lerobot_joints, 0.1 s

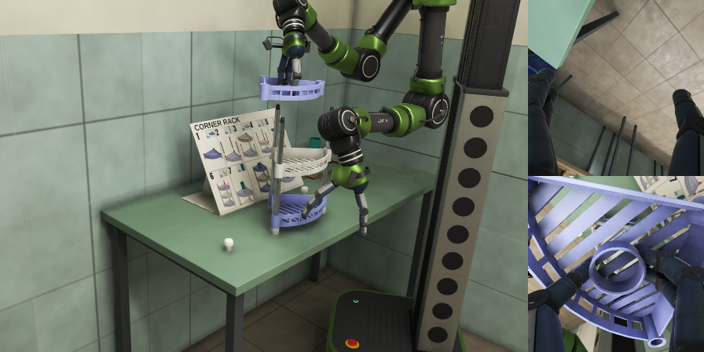R joints -47 33 94 38 -105 126, 419 235 415, 4 2 -100, 46 -89 0, 50, tips 0 -33 145, 12 33 147, -12 34 146. L joints 50 -15 110 -27 -105 -44, 244 488 148, 22 24 -94, -97 -8 -25, 126, tips 0 75 145, 12 -74 147, -12 -74 147. Torso joints 734. Base. Camera 197 1631 660, 18 -92 -34, -98 -21 5
{"right_j1.pos": -47.1, "right_j2.pos": 32.9, "right_j3.pos": 94.0, "right_j4.pos": 37.9, "right_j5.pos": -105.2, "right_j6.pos": 126.3, "right_grip.pos": 39, "right_thumb_x.pos": 0.0, "right_thumb_y.pos": -33.2, "right_thumb_z.pos": 144.6, "right_index_x.pos": 11.5, "right_index_y.pos": 32.8, "right_index_z.pos": 146.8, "right_middle_x.pos": -11.5, "right_middle_y.pos": 34.3, "right_middle_z.pos": 146.5, "left_j1.pos": 50.3, "left_j2.pos": -14.8, "left_j3.pos": 109.8, "left_j4.pos": -26.7, "left_j5.pos": -105.1, "left_j6.pos": -44.2, "left_grip.pos": 100, "left_thumb_x.pos": 0.0, "left_thumb_y.pos": 75.2, "left_thumb_z.pos": 145.4, "left_index_x.pos": 11.5, "left_index_y.pos": -74.1, "left_index_z.pos": 146.5, "left_middle_x.pos": -11.5, "left_middle_y.pos": -74.1, "left_middle_z.pos": 146.5, "t1.pos": 734.3, "forward.pos": 0.0, "left.pos": 0.0, "turn_left.pos": 0.0}

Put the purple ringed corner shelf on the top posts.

{"right_j1.pos": -47.2, "right_j2.pos": 33.2, "right_j3.pos": 93.6, "right_j4.pos": 37.8, "right_j5.pos": -105.0, "right_j6.pos": 126.2, "right_grip.pos": 28, "right_thumb_x.pos": 0.0, "right_thumb_y.pos": -7.1, "right_thumb_z.pos": 136.0, "right_index_x.pos": 11.5, "right_index_y.pos": 11.6, "right_index_z.pos": 140.9, "right_middle_x.pos": -11.5, "right_middle_y.pos": 12.0, "right_middle_z.pos": 140.5, "left_j1.pos": 50.4, "left_j2.pos": -14.6, "left_j3.pos": 109.4, "left_j4.pos": -26.7, "left_j5.pos": -105.1, "left_j6.pos": -44.2, "left_grip.pos": 100, "left_thumb_x.pos": 0.0, "left_thumb_y.pos": 75.2, "left_thumb_z.pos": 145.4, "left_index_x.pos": 11.5, "left_index_y.pos": -74.1, "left_index_z.pos": 146.5, "left_middle_x.pos": -11.5, "left_middle_y.pos": -74.1, "left_middle_z.pos": 146.5, "t1.pos": 734.3, "forward.pos": -9.3, "left.pos": -28.0, "turn_left.pos": 0.0}
